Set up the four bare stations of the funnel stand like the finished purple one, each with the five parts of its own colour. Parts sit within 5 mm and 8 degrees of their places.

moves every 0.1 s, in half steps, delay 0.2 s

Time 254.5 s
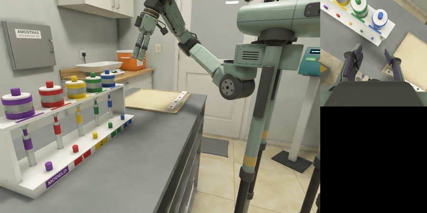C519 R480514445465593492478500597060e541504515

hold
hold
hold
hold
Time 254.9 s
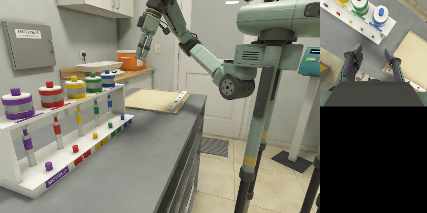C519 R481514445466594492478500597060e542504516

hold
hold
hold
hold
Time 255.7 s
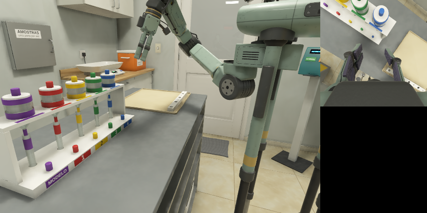C519 R481514445466594492478500597060e542504516

done
